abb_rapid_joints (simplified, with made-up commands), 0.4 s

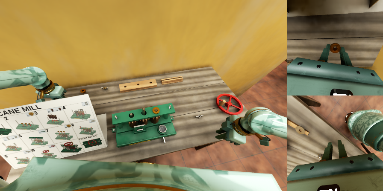R joints 29 80 -63 120 82 -66 -8, 302 -358 58, 4 13 -99, -93 36 1, 19. L joints 89 67 -120 81 110 -64 33, 432 492 70, 0 1 -100, -1 100 1, 32. Torso joints 377. Base. Camera 125 5 622, 57 4 -82, 6 -100 0
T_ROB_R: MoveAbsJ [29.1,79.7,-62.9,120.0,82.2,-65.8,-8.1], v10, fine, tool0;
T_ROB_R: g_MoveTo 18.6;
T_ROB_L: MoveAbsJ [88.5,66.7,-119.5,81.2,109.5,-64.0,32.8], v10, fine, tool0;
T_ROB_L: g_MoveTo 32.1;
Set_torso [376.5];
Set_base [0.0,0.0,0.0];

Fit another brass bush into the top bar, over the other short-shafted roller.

T_ROB_L: MoveAbsJ [98.7,68.0,-117.5,94.1,111.1,-78.2,49.0], v300, fine, tool0;
T_ROB_L: g_MoveTo 0.3;
Set_base [0.1,-0.1,0.0];
